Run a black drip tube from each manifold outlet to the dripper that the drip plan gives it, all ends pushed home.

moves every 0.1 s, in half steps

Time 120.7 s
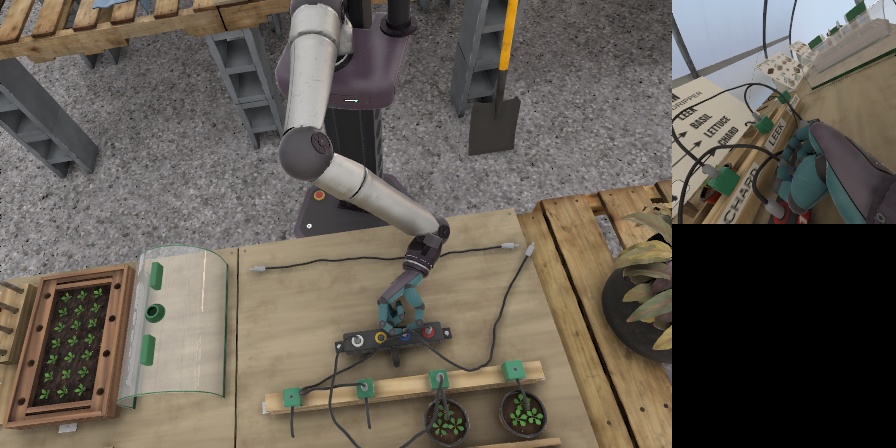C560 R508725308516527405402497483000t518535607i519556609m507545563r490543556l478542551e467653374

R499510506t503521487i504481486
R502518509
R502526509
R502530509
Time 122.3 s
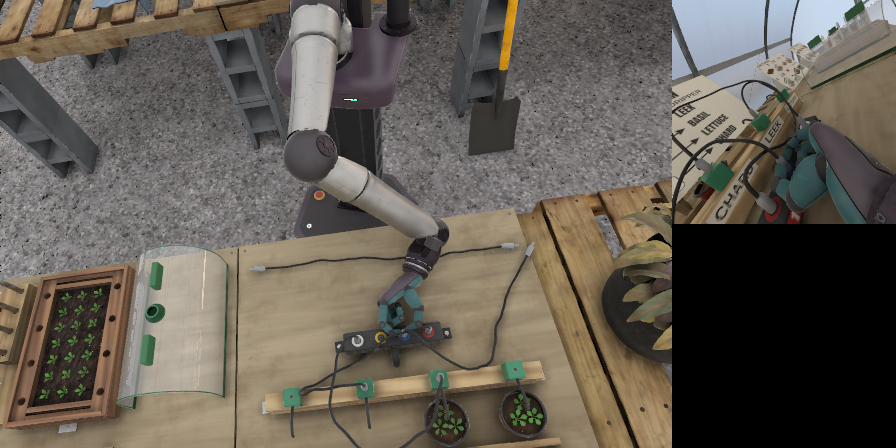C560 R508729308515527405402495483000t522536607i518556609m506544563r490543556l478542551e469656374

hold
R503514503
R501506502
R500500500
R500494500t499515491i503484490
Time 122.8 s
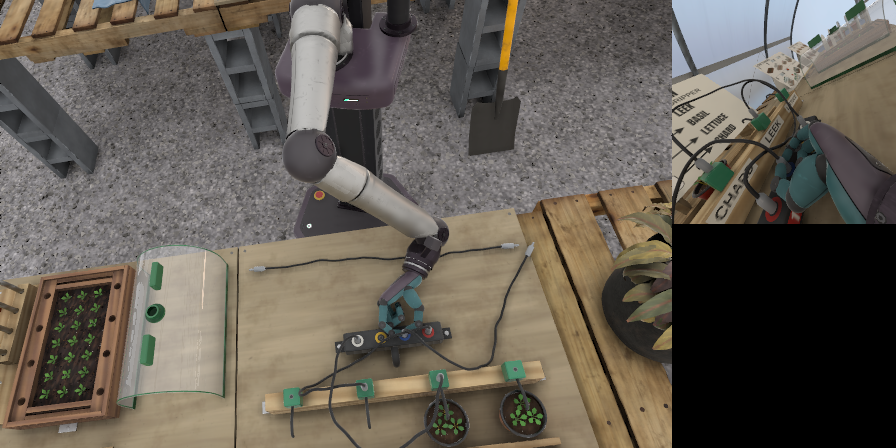C560 R508729308515528405402495483000t521536607i518556609m506544563r490543556l478542551e468655374

Rt499506497i501494497
Rt500499500i500501500
Rt501496501i499503500
Rt501494501i499505500
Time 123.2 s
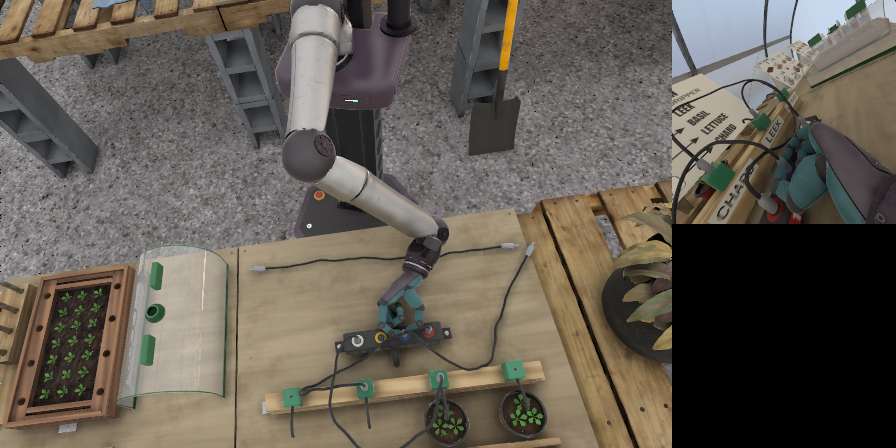C560 R508728308516528405402496482002t521534607i518558609m507545563r490543556l478542551e468655374

Rt499492501i499509499m500499505r500498504l501498502
Rt497496499i499507498m500499506l501498505
Rt497500499i500503499m499500506r500498507l500499504
Rt498502499m499500506l500499503
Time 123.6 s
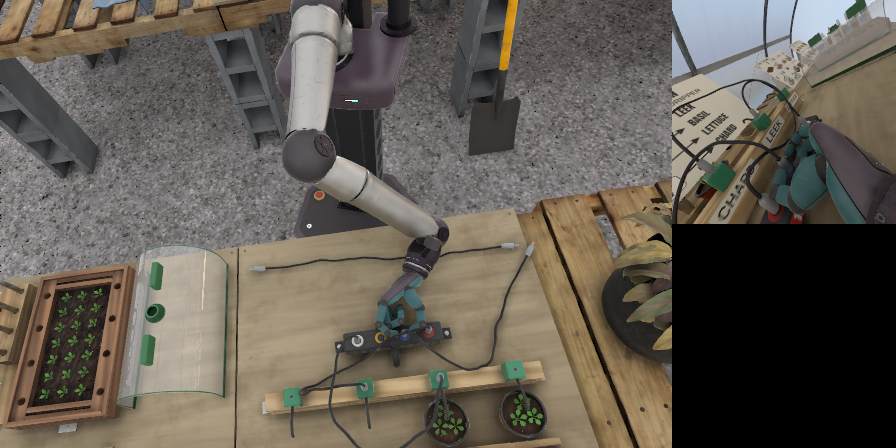C560 R508728308516528405402497482011t519529607i517566608m506544569r490541561l478540555e468655374

Ri500498500m500500505r500500504l500500502
Rt499501500m500500504r500500502
Rr500500502l501500502
Rr500500502
Rl500500502
Rl500500502
R498498504t500497500i500502500
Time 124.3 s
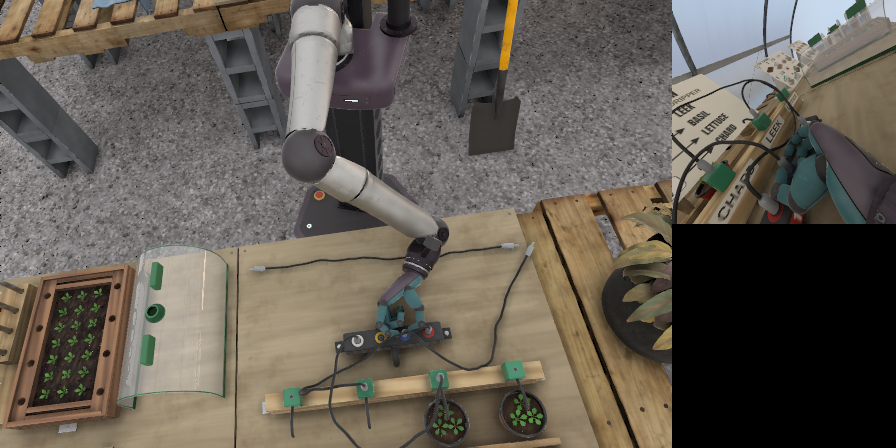C560 R508728308516528405402497482009t518530607i518564608m506544574r490541566l479539559e468655374

R495496519e493504501
R493492536e486502501
R503490549
R517486550500500497500
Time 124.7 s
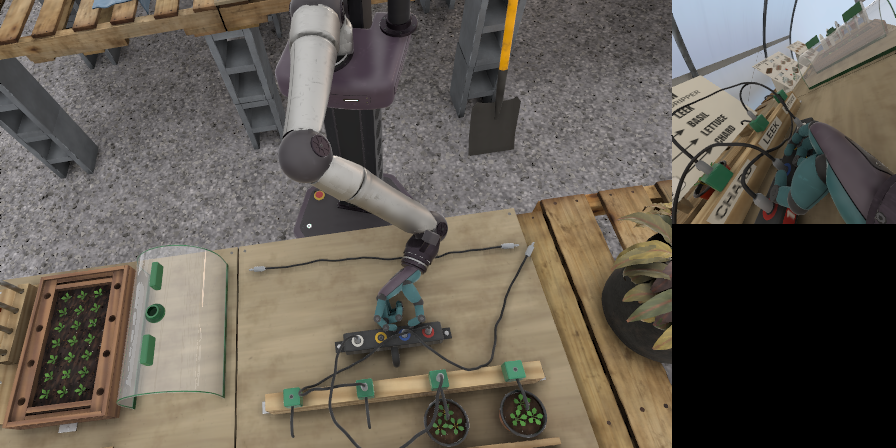C560 R507728311516528405402497482013t518528607i518566608m506544574r490541566l479539560e466655374

R539488538502500496500
R554488523503500495500
R558490505
R552494491503500497500
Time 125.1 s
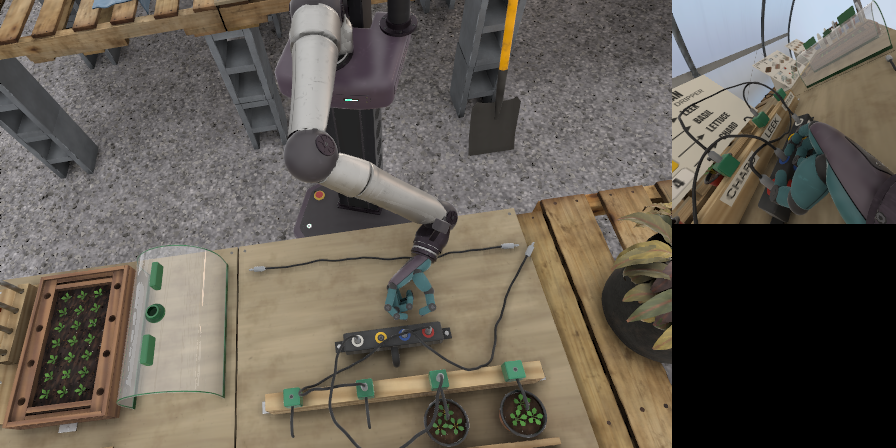C560 R515726316517529406402499482013t518527607i518566608m506544574r490541566l479539560e470655374

R538498480
R524500470
R514502466
R508502468
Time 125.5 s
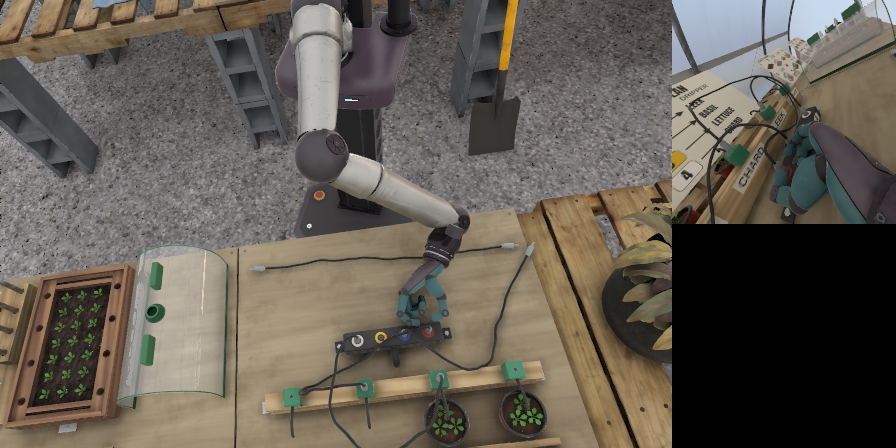C560 R520726313517529406402500482013t518527607i518566608m506544574r490541566l479539560e474656374

R505502478
hold
R500500497
hold
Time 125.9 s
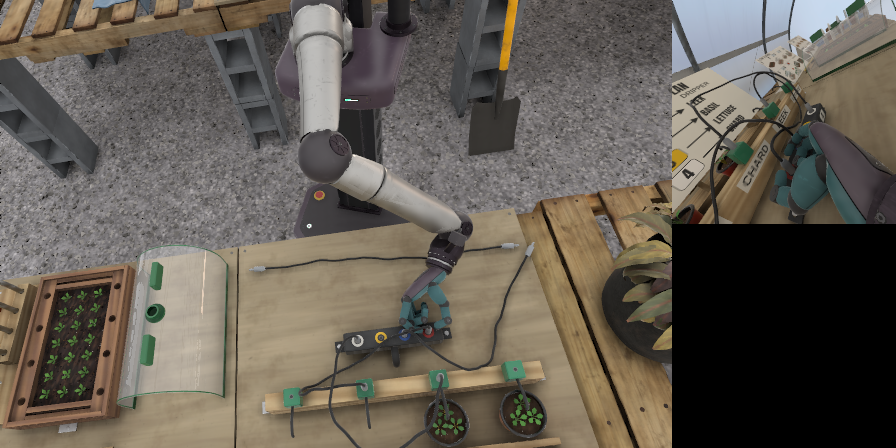C560 R521727309517529406402500482013t518527607i518566608m506544574r490541566l479539560e475656374

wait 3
Rt500502499i500498499
R498498504t500506498i501494498m500500498r500500498l500500498
R498498501t501511496i502490496m500500497r500500497
R499498498t501510496i502491496m500500497l501500497
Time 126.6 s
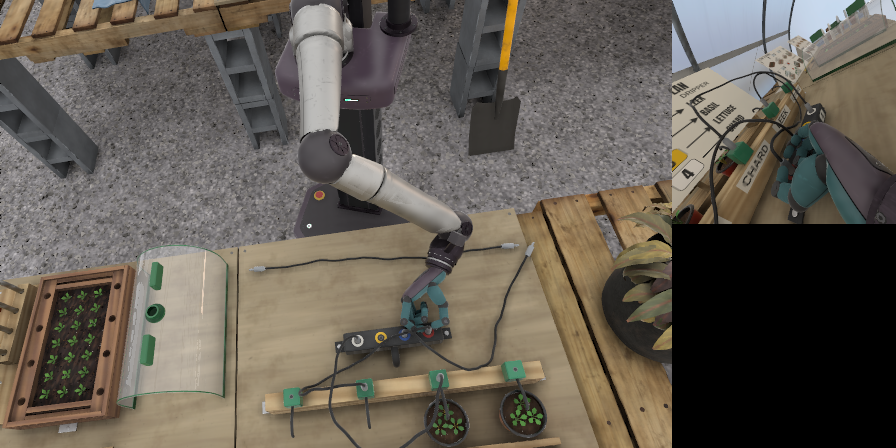C560 R521727309517529406402500482002t518534604i519559605m506544572r490541564l478539558e475656374

Rt500500502i500498502m500500502r500500502l500500501
Rt499497501i499500501
Rt500504498i500494498m500500501r499500500l500501500
Rt501512493i502488492m500500497r500500497l501500497
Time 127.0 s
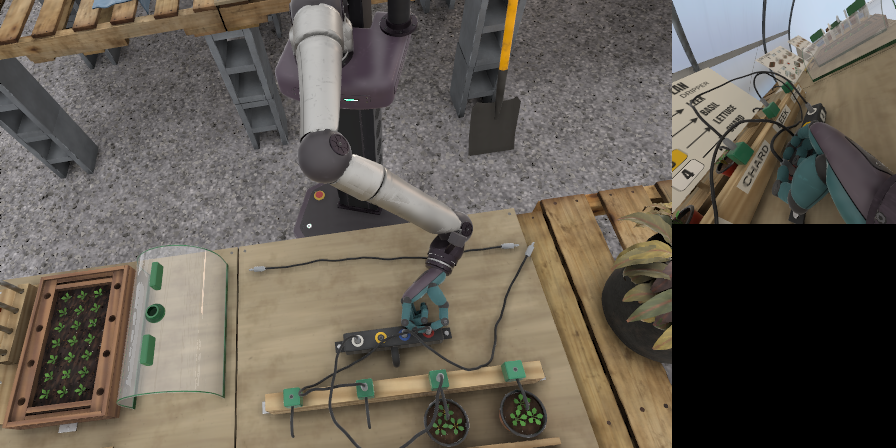C560 R520727309517529406402500482001t518535605i519558606m506544573r490541565l478540558e475656374

Rl501501497
Rt502513493i503488492m500500497r500500497
Rm500500497r500500497l500500498
Rt502516492i503484492m500500497l500500498
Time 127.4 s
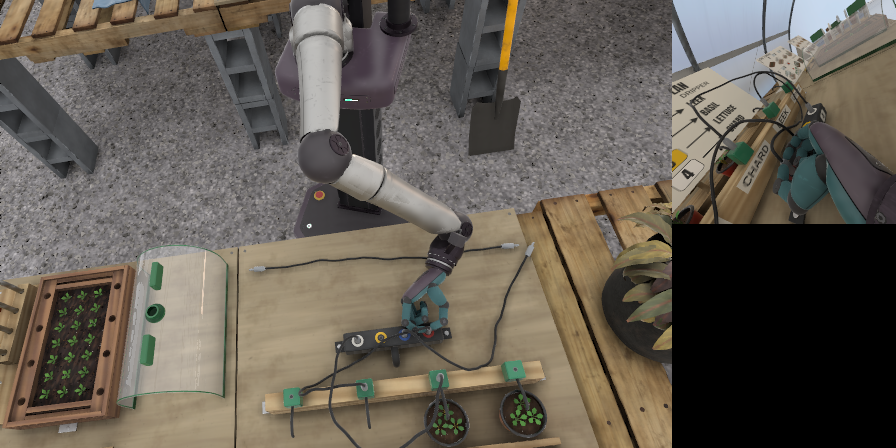C560 R520727308517529406402500482000t518535605i519558606m506544569r490540561l479540555e475656374

Rm500500497r500500497l500500498
Rm500500497l500501498
Rt502516491i503484490m500500497r500501497l500501498
hold
Rm500501498l500501498
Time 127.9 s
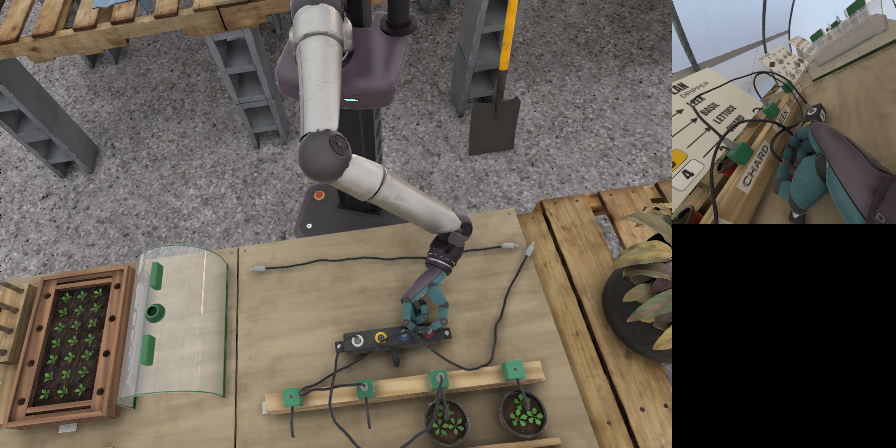C560 R520727309517529406402500482000t518535606i519557607m506544564r490541557l478541552e475656374

Rm500501498r499501499
R498500501
R501504504
R502508509t502517490i503483489r500501499
R502516509
R502524509502500499500
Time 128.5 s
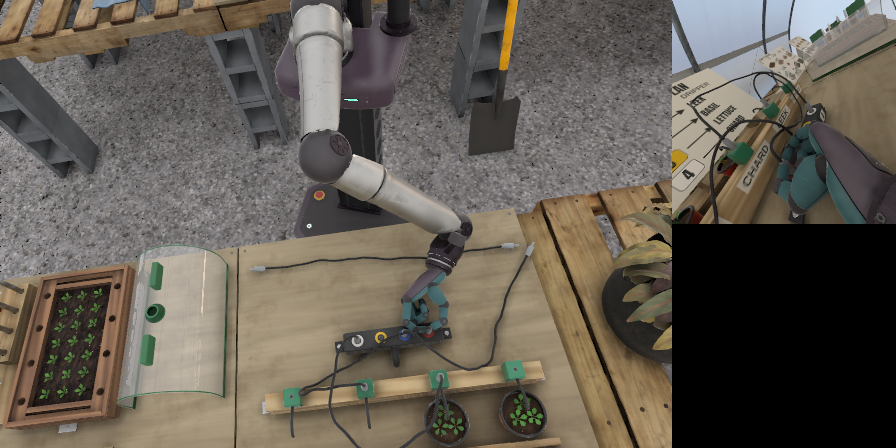C560 R521727309517529406402500482000t518535606i519557607m506545563r490542556l478542551e475657374

R502528509
R502530509
R502528509
R502526509
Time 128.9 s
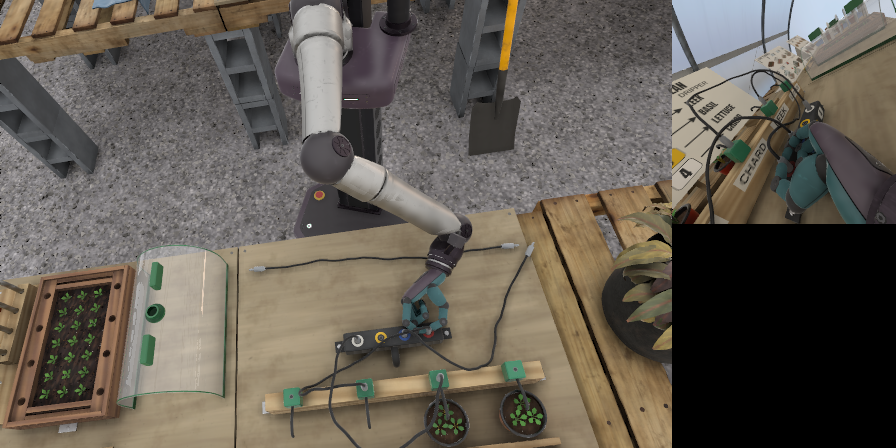C560 R521729309517528406402500483000t521536605i519557608m506545563r490543556l478542551e476658375

hold
R502522506
hold
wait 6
R501512504
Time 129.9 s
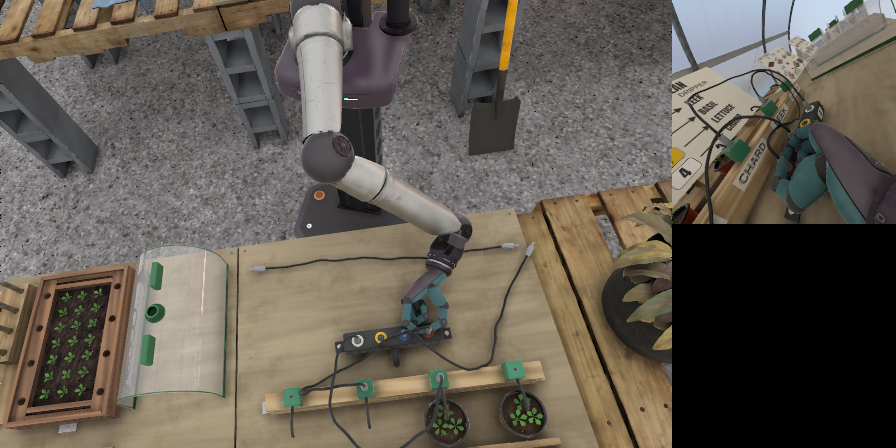C560 R521729309516529406402499483000t522536605i519557608m506545563r490543556l478542551e476658375

R500504503
R498498501
R497494500t499513493i502487492
Rt500504498i501495498
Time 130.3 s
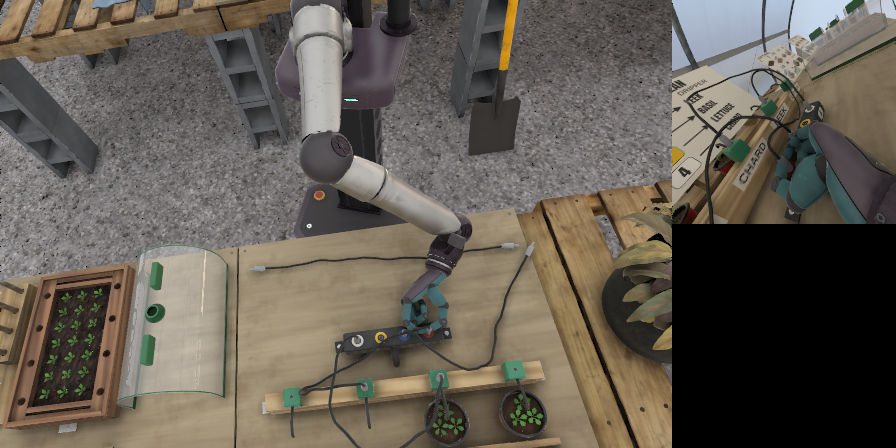C560 R521729309517530406402500482000t521536605i518557608m506545563r490543556l478542551e476658375

Rt501499500i501501500
Rt501496502i500503500
Rt501495502i500505500
Rt501495501
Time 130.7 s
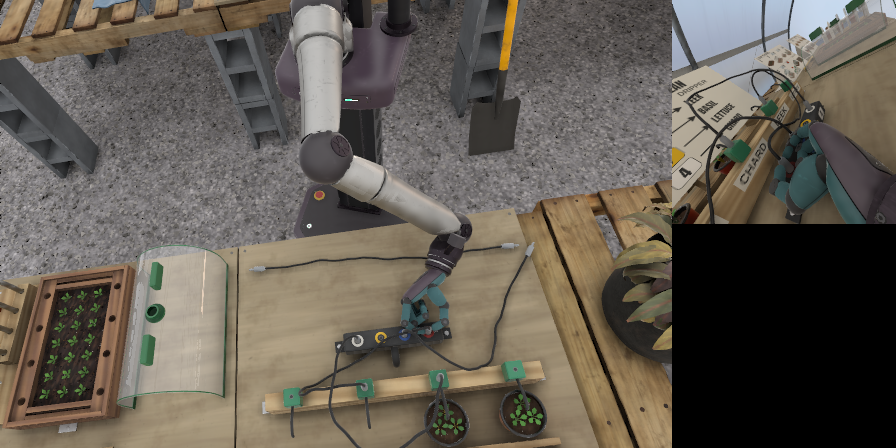C560 R520728309517530406402500482006t522532607i519561608m506545563r490543556l478542551e475657375

hold
Rt500500498i500502500
hold
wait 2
R496492521498494501500t498497501i499506501m500499505r500500503l500498504
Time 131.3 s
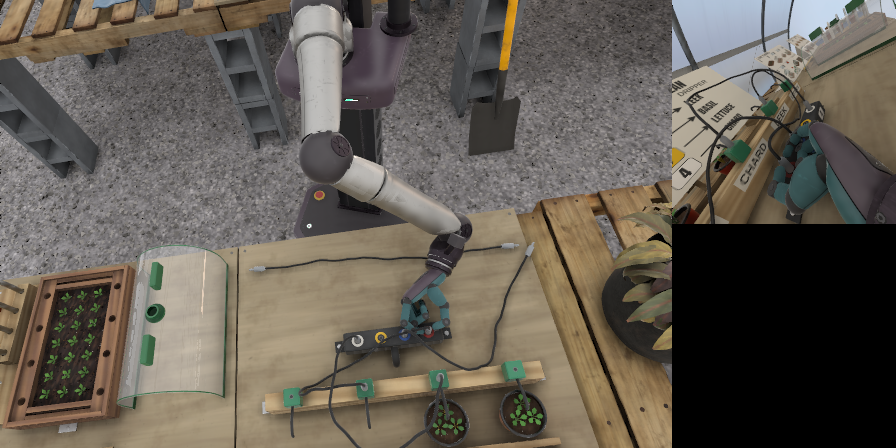C560 R520728309517530406402500482008t522531605i519562607m506545563r490543556l478542551e475657375

R493484539500486503500t497497501i498507500m500498507r500499504l500499503
R493474549501474507500t497497501i498506500m500498508r500498507l501498506
R495468548500464510500t497499501i499501500m500500506r500499504
R501468540502456512500i500498500m500501504r500500504l500500503
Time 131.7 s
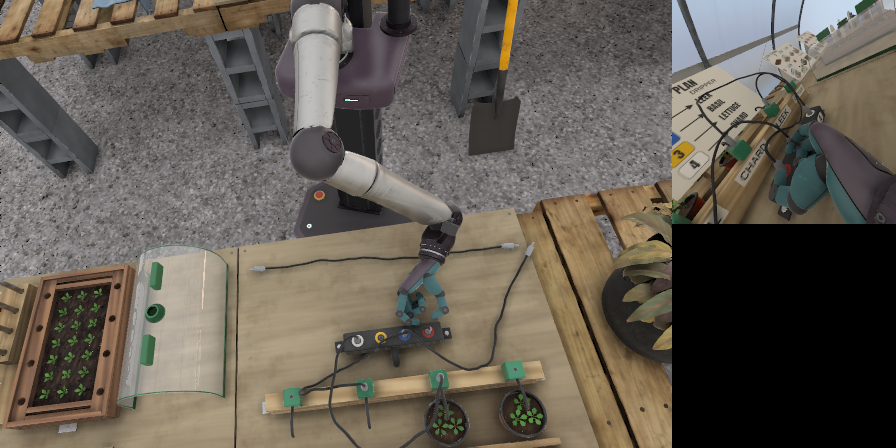C560 R520725315526530408404497472013t519527606i517569608m506542571r490541562l479539556e471652374

R504470533501452514500t499500500m500501503r500500502l500500502
R507472528501450514500r500500502l500500502
R509472524500450516500r500500502
R510472522500450516500r500500502
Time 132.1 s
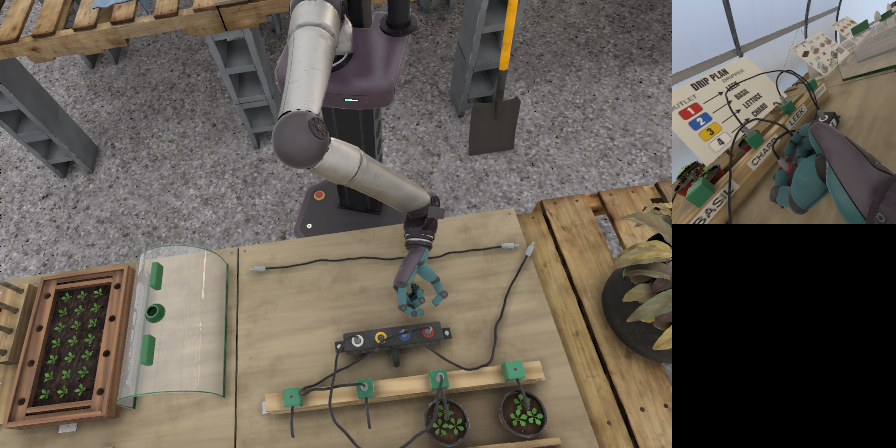C560 R522721319547534418415491448013t518527606i518567608m506543574r490541565l478539559e466642374

R512474521500450516500r500499501
R515474519499450514500
R518474519499448514500
R518472519499448514500
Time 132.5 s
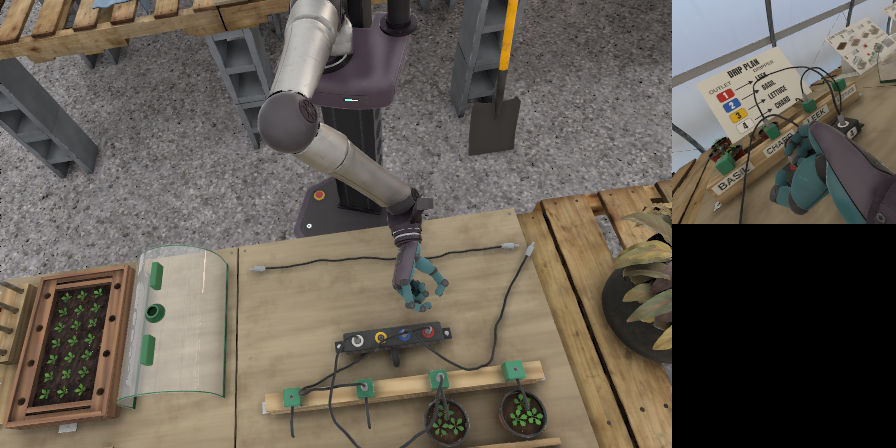C560 R526717322564538433433484427013t518528606i518567608m506543574r490540566l478539559e463632375

R519472518497448515500
R519474518497450515500
R522474518495450517500
R525476518495450517500
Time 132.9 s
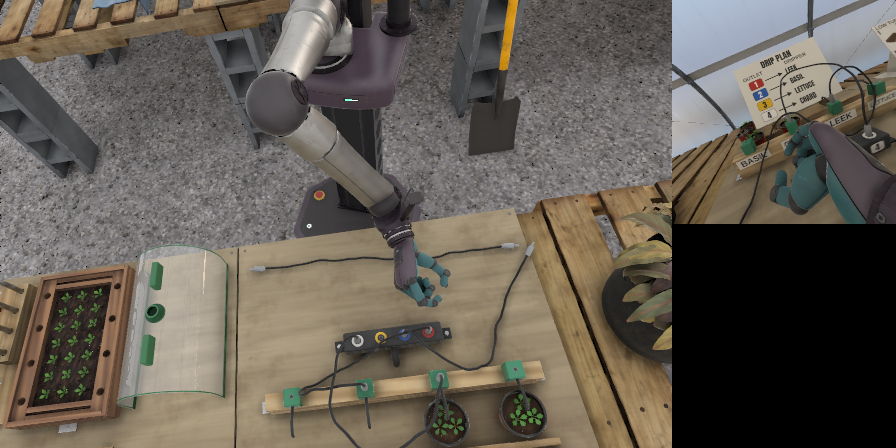C560 R530713325576543452457478412013t518528606i518567608m506543574r490540566l478539559e460623377

R527476517495450517500
R529478517495450517500
R531478519494450518500
R532480520494450518500
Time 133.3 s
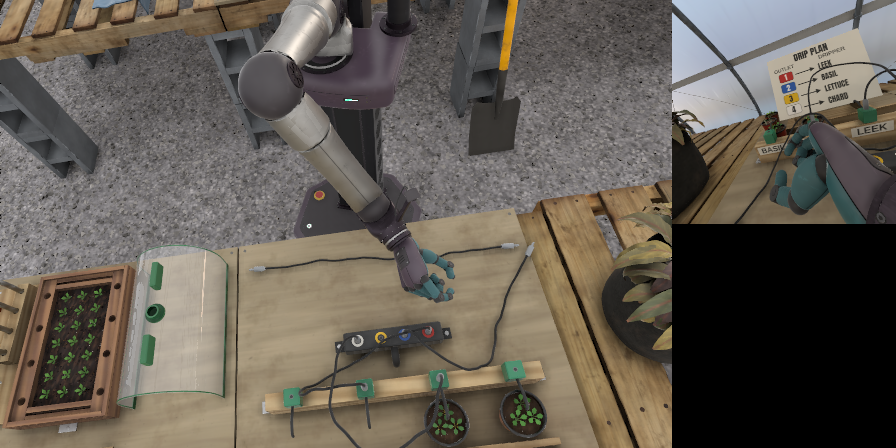C560 R535710328583549472484473405013t518528606i518567608m506543574r490540566l478539559e460616379

R535480521494450518500
R538482521492450519500
R542484523492450519500
R544486526492452519500
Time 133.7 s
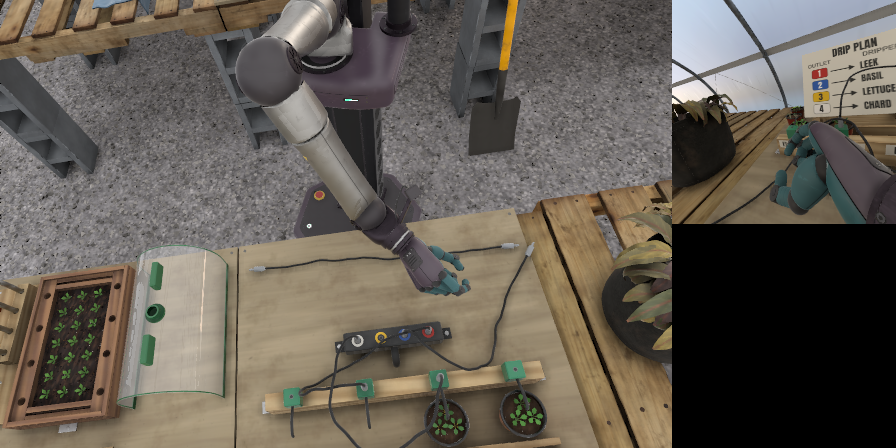C560 R541708332582557493512470406013t518528606i518567608m506543574r490540566l478539559e460611381

R547488526491452520500
R550494529489454522500
R552498530490454523500
R559504532489454524500
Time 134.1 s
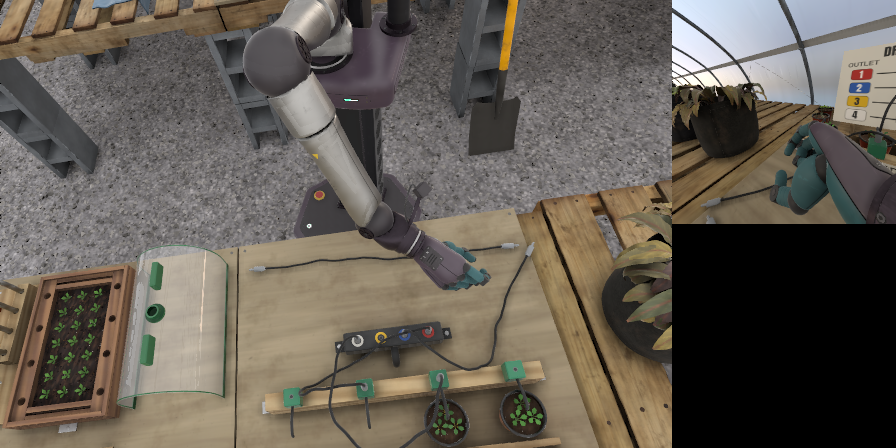C560 R548707337575566510539468414013t518528606i518567608m506543574r490540566l478539559e465608382

R562510535489456527500
R567516538487458529500
R572522542487460531500
R578532545488462536500
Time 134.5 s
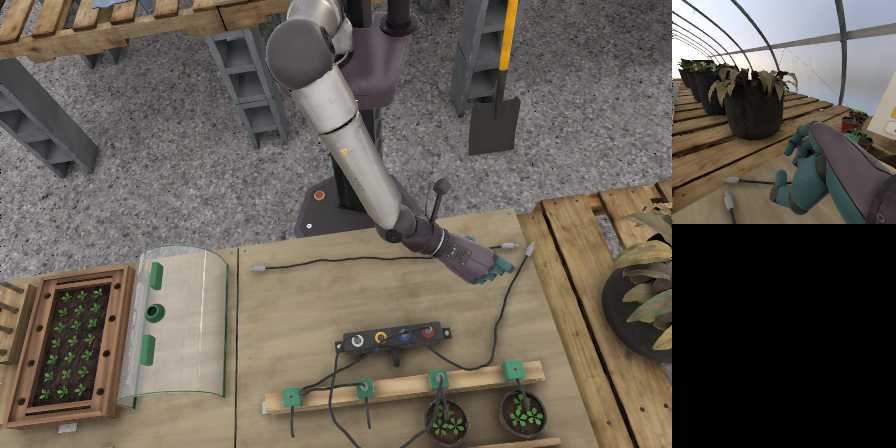C560 R558710343560577521562471428013t518528606i518567608m506543574r490540566l478539559e474606382

R582542547489466540500
R585556547491472543500
R585564547492478545500
R576574544496484542500
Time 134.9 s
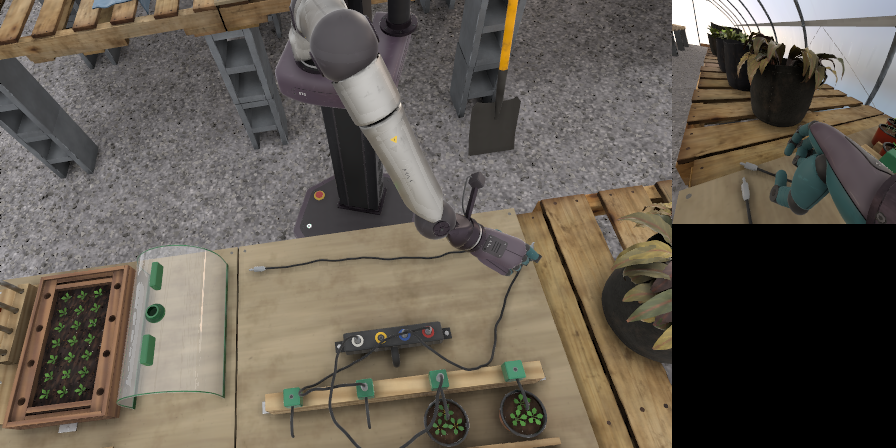C560 R569717349541588526577482439013t518528606i518567608m506543574r490540566l478539559e491606384

R564576538497488538500
R545570528500492528500
R529560520501496520500
R514540511
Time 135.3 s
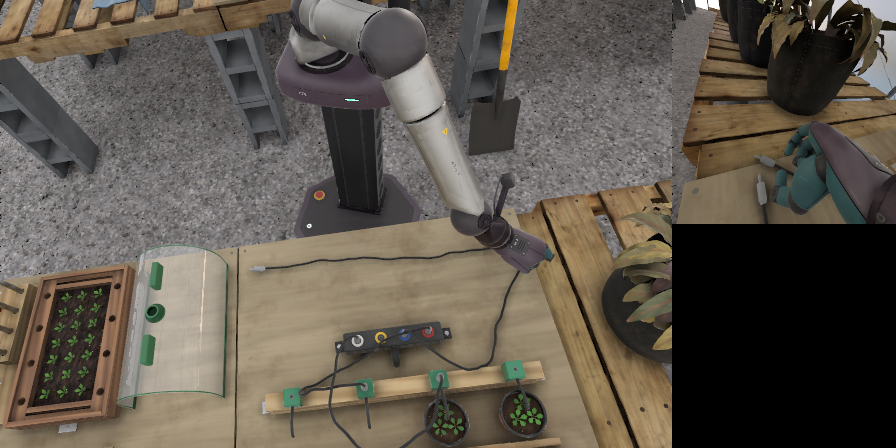C560 R579731354520594528584498445013t518528606i518567608m506543574r490540566l478539559e508611388

hold
hold
hold
hold
hold
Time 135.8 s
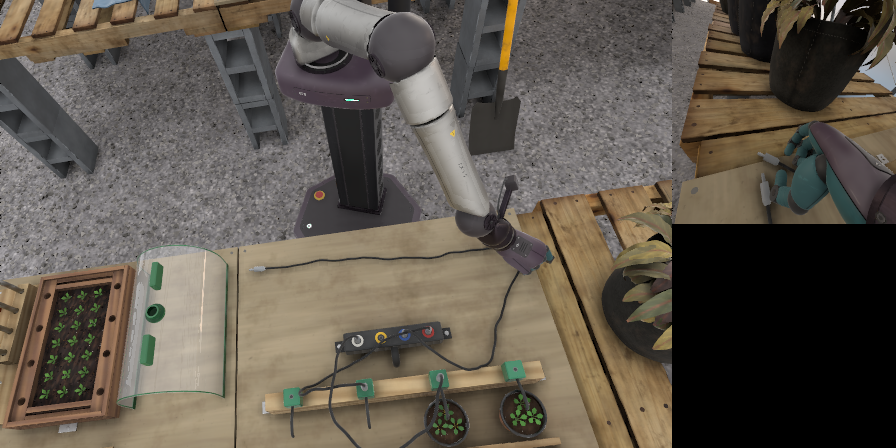C560 R580734355518594528584500445013t518528606i518567608m506543574r490540566l478539559e510613388

hold
R503512487498502501500
R504526473
R506538472
R504540479
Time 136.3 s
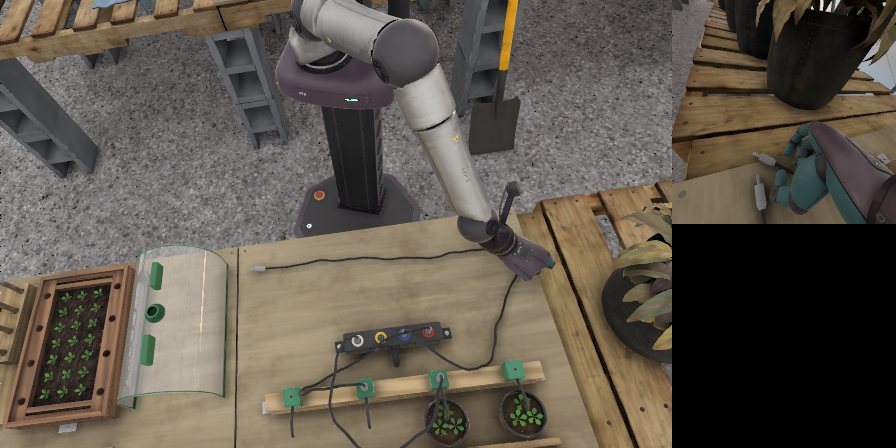C560 R580736353518595527583500445013t518528606i518567608m506543574r490540566l478539559e512616388

R504532499
R504518515e492518491
R507508525e489506493
R508502529t500505500i500495500e491502495
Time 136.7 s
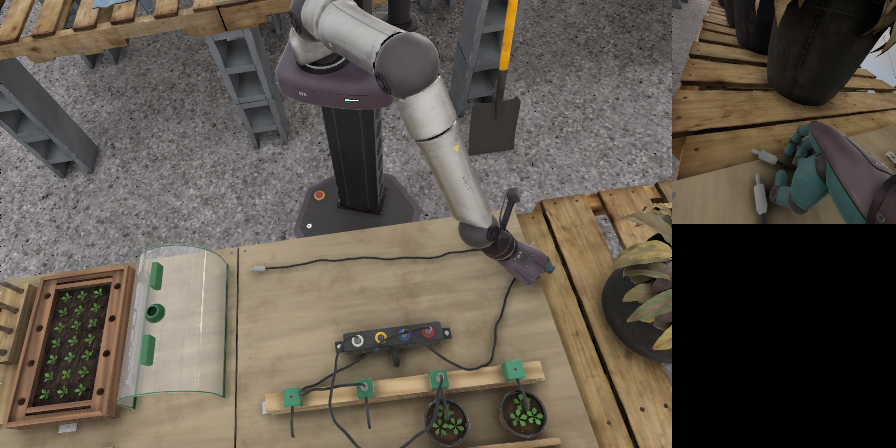C560 R581741352518595527583500445013t518528606i518567608m506543574r490540566l478539559e512620387

R511502527e497500500
R513502526i500495500e504502502
R511502520i501495500e503504500
R506502513i501495500e503504500
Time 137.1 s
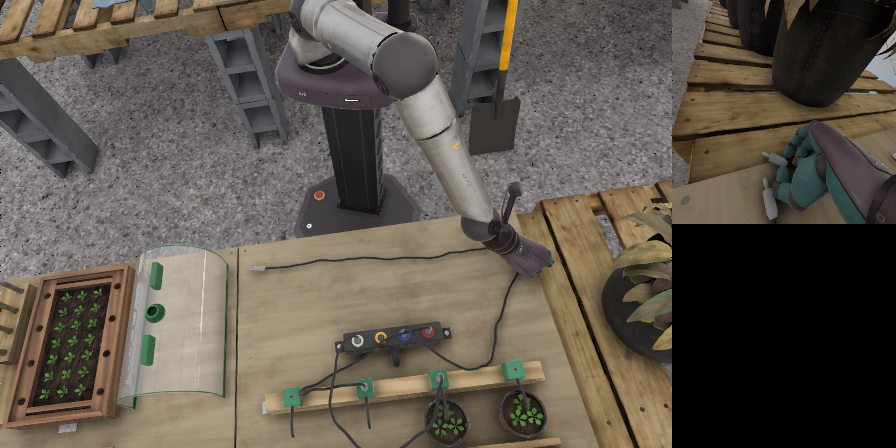C560 R583741356518595527583500445004t517533606i518561608m506543574r490540566l478539559e511620387

Rt500501501e503504500
Rt500502501i500495500
Rt501499500i500499499
Rt501501499i501497498m500500498r500500499l501500499
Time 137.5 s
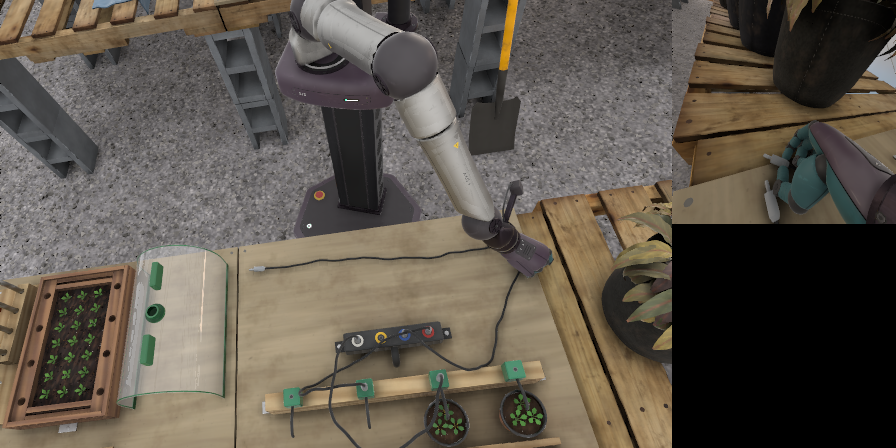C560 R583741356518595527583500445002t517534606i518557608m506543574r490540566l478539559e511620387

R498504504t501504498i501495497m500500497r500500497l501500497
Rm500500497
Rt500505498i500495498m500500497r500500497
Ri501494498m500500497r500500497l500500498
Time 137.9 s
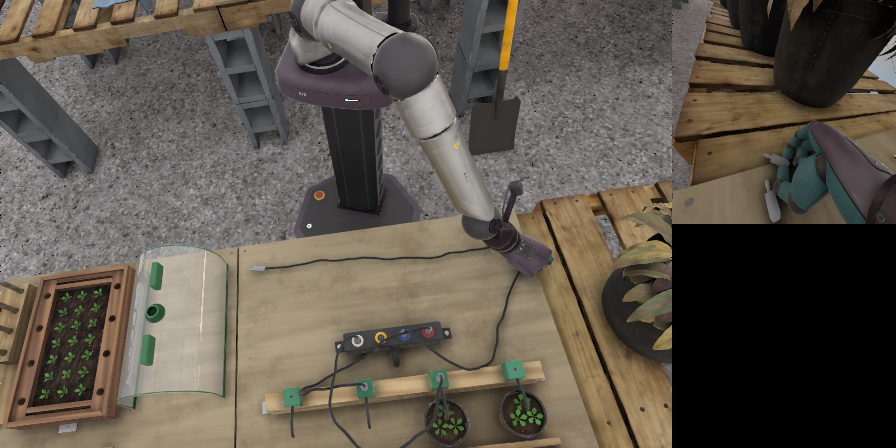C560 R584741356518595527583500445001t518535605i519557607m506544571r490540563l479540556e511620387

R497498503t500507498i501493497m500500497l500500498
R497478503497500500500t501512494i502488493m500500497r500500497l500501498
R497454503493500501500t502516491i504484490m500500497r500501497l500501498
R498422501484500503500t502515492i502486491m500500497l500501498
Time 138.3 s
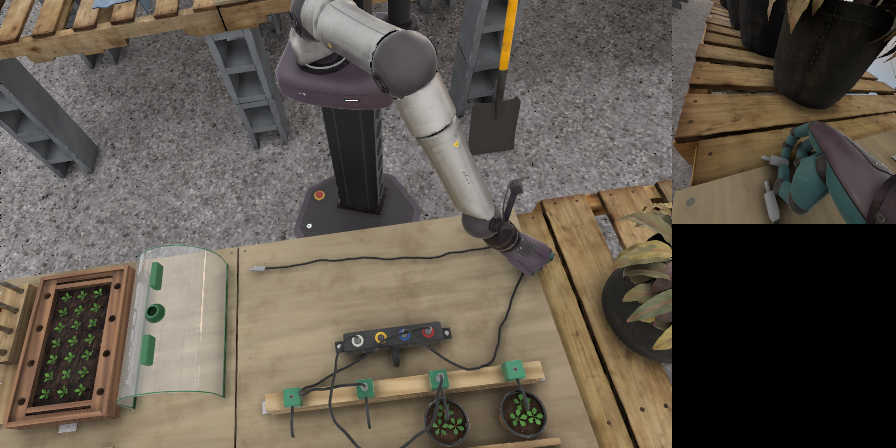C560 R583739356518595526583500445000t517535605i522556607m506544567r490540559l479540554e511618387

R498402501475498505500t502511495i499490495m500500497r500501497l500501498
R498392501468496505500t502508497i501492497m500500497l500501498e465414523
R496392501462496507500m500501498r500501498e486408543
R492390499459496510500i499492496e527396581
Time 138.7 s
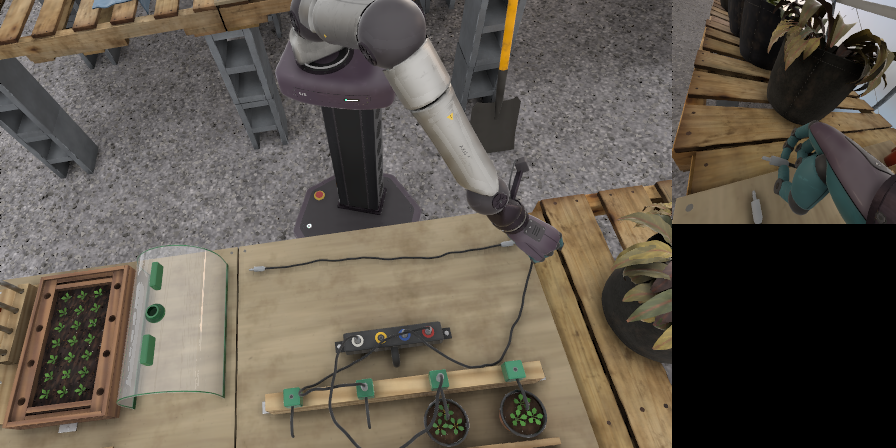C560 R583724355515598512584493446000t517535606i520556608m506544563r490541557l478542551e506605391

R492384499456494512500t503510495i501490494m500501499r499502499
R492374493453494512500t503512494i502488493
R491366489450496512500t503513493i502487492
R490360485449498510500t503515492i502486491
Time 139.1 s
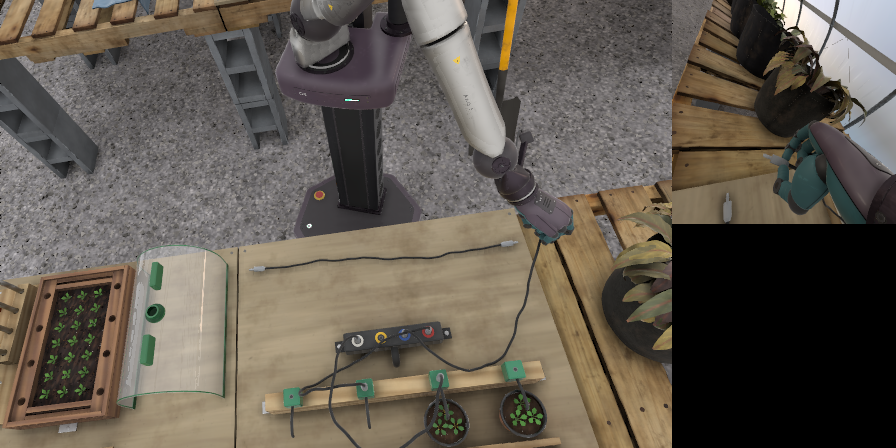C560 R582706353509599488586487451000t518535606i519556608m506545562r490543556l478542551e515588410

R491358482448498512500t503517491i504484490
R491356479449498513500t503518490i504484489
R488356476449496513500
R486356470450496515500
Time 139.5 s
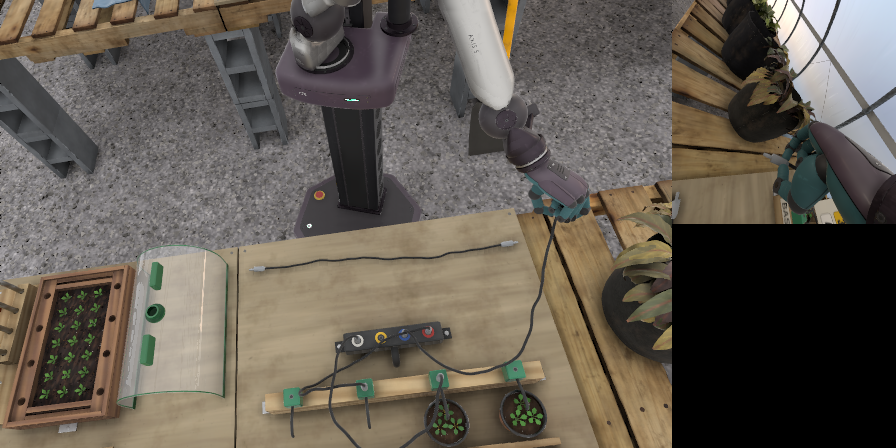C560 R581686349504594465588480456000t518536605i519556608m506545562r490543556l478542551e521578431

R482358465452498513500
R480360457453498515500
R478364448454498514500
R473374435456498515500
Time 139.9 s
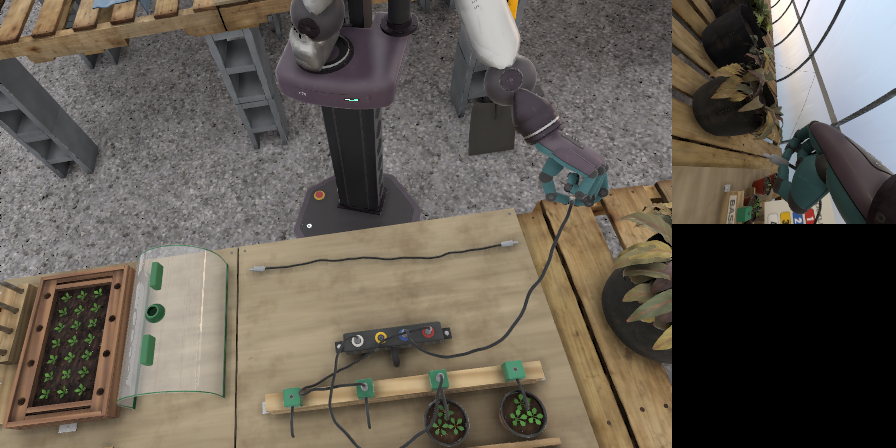C560 R578664343498582442590477464000t518536605i519556608m506545562r490543556l478542551e521573444

R467388418459500516500t502515491i503485490e516506523
R461410401461500516500t502514493i503487492e526520497
R455436384463498515500t501511494i502489493
R451460373466498515500t501509496i502490495
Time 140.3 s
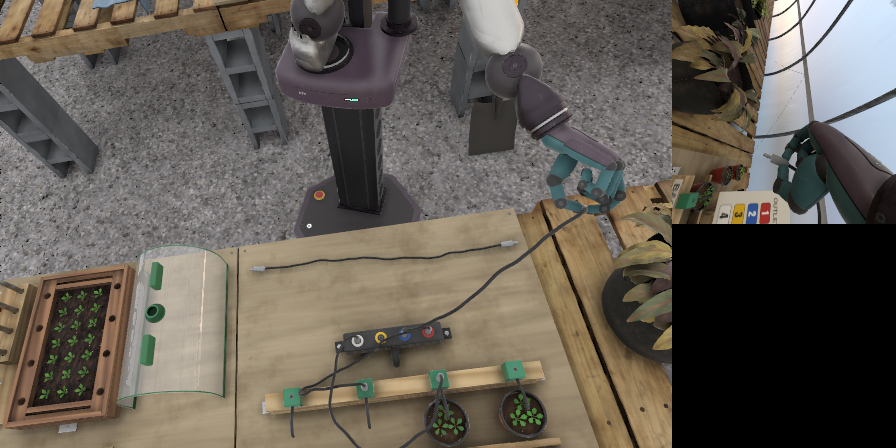C560 R572646327491565424593477470000t518536606i520556608m506545562r490543556l478542551e523575446

R446480366467498516500t501511494i501489493
R446498364470498517500t502513493i498487492
R446514366471498515500t503515491i500486490
R449540374473498517500t503517490i499484489
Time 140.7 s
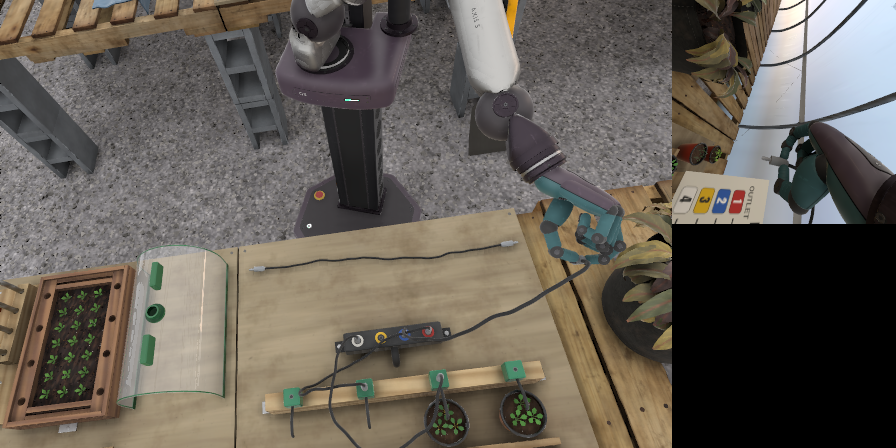C560 R564644305487551415595481474000t517536606i521556608m506545562r490543556l478542551e530584434

R456570392474496516500t504517490
R465602415475496517500e568642432
R475626440477496516500e570654446
R483640463480496516500e565660463
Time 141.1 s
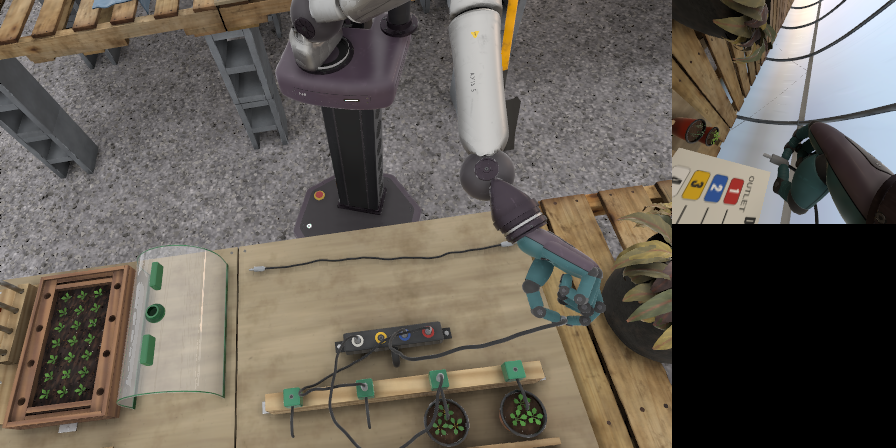C560 R558654290485540409596486478000t518536605i519556608m506545562r490543556l478542551e539603423

R489646480480496516500
R492650491483494517500
R495650497483494517500t502513493i502487492
R494644499484494515500t502509496i501491495m500501499r500501499l500501499
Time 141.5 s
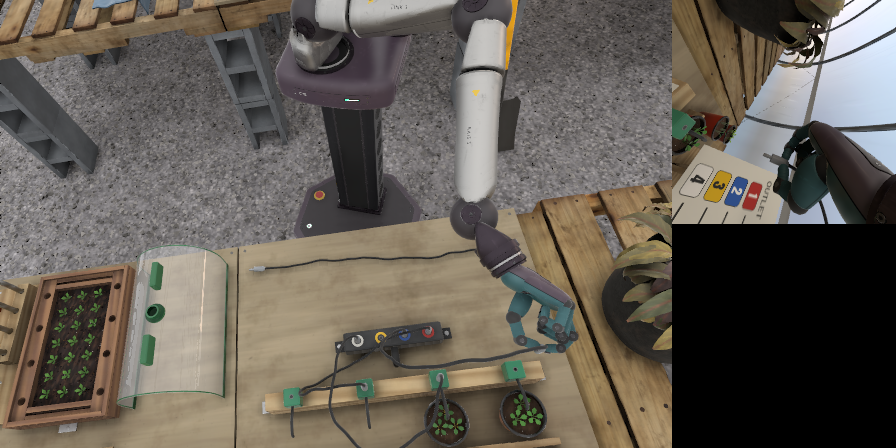C560 R557680286484528405598494482000t518536605i519556608m506545562r490543556l478542551e547627419

R493632501487496513500t502507497i501492496m500501500
R497610503490496510500
R497586503m500500501l501499500e499590496
R498560504495498504500e497564497
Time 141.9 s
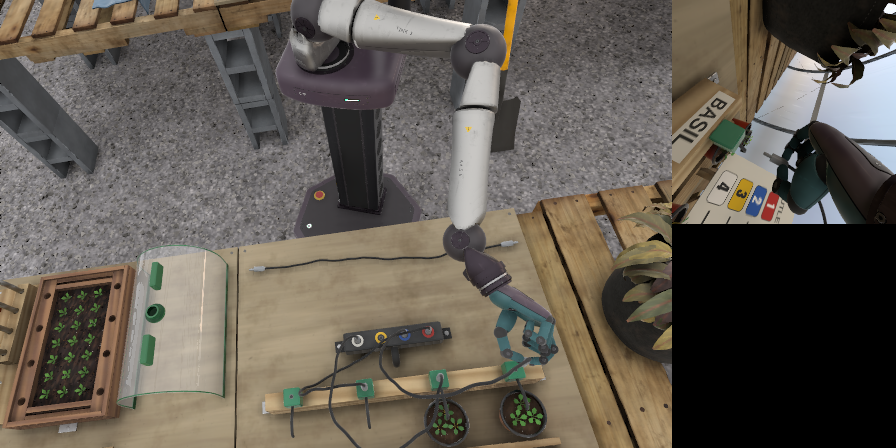C560 R556698285485522404599499484001t519535606i519556608m506546562r490543555l478543550e548645417

hold
hold
hold
R500500503
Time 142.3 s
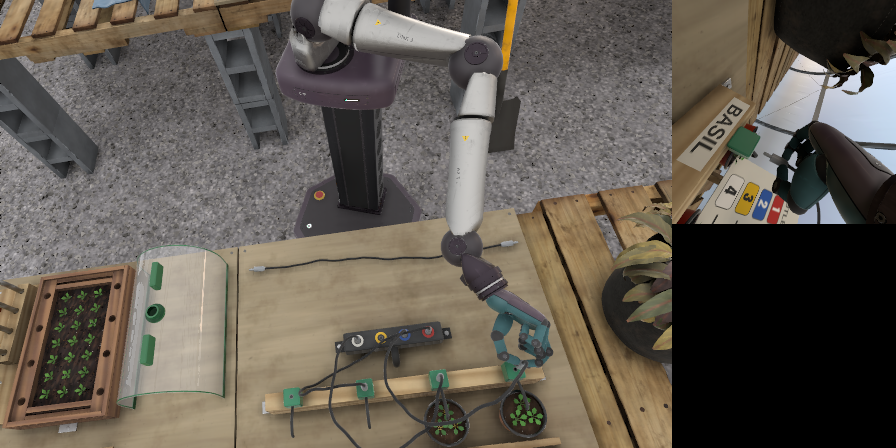C560 R556703286485520403599500485001t519535606i519556608m506546563r490543555l478542550e548650417

hold
hold
hold
hold
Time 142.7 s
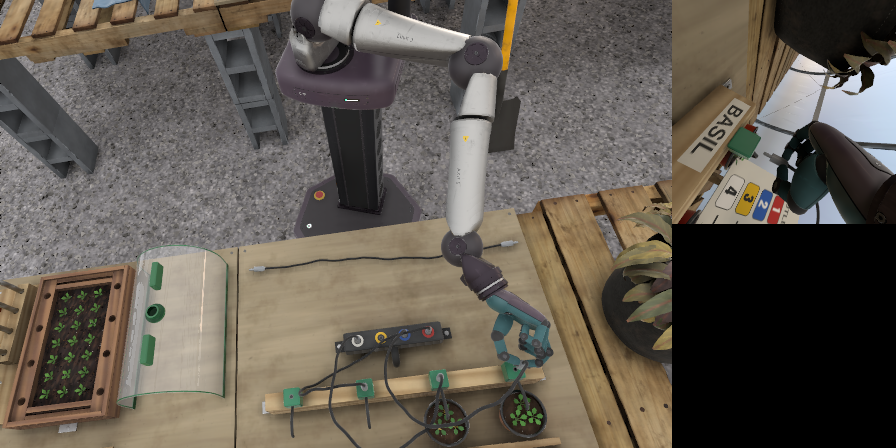C560 R557703286485520403599500485001t519535606i519556608m506546563r490543555l478542550e548650417

hold
hold
hold
hold
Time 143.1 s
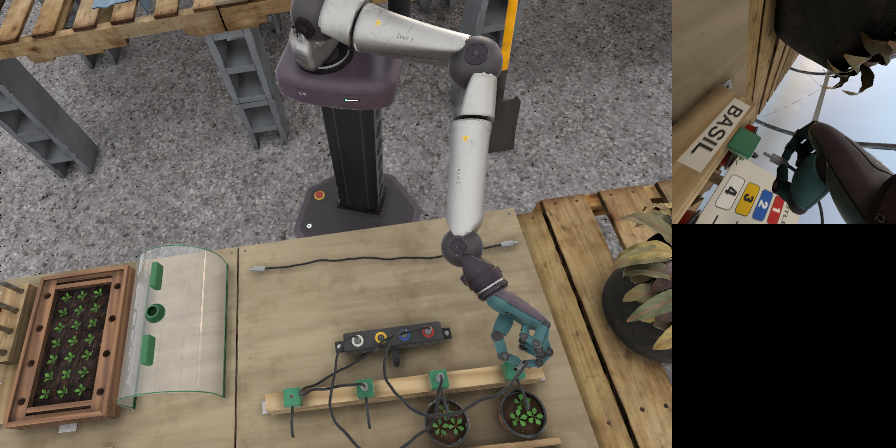C560 R557703286485520403599500485001t519535606i519556608m506546563r490543555l478542550e548650417

hold
R497504503501500502500
R496512501t500508496r500500501
R496518501
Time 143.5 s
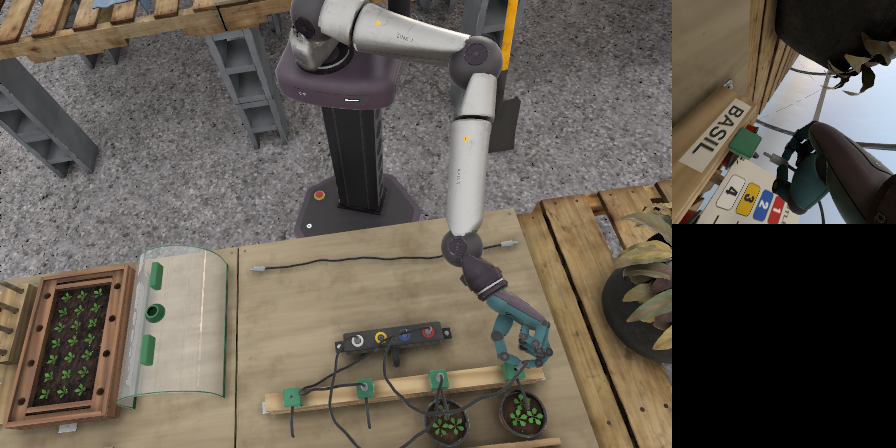C560 R556704286485521403599500484001t519535606i519556608m506546563r490543555l478542550e548650417

R498520501
R498518501
R498516501
R497510503
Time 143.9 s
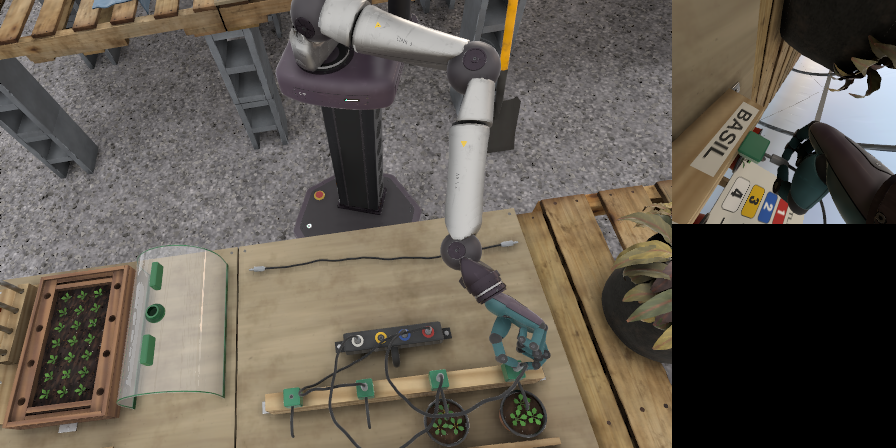C560 R556707285485521403599500485001t518535606i519556608m506546563r490543556l478542550e547652417

hold
Rt501510496i502490494
Rt501511494i502488492
Rt501513493i502487491
